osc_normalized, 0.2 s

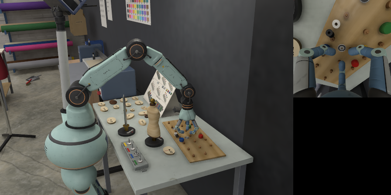R 538 -171 45, 0 0 -100, 100 -6 0, 36, tips 0 -26 132, 23 12 132, -23 13 132. Base. Camera -127 -1374 782, 32 88 -35, 93 -35 -5

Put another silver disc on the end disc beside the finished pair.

[0.000, 0.001, -0.070, 0.000, 0.000, 0.000, 0.49, 0.000, 0.000, 0.000, 0.000, 0.000, 0.000, 0.000, 0.000, 0.000, 0.000, 0.000, 0.000]
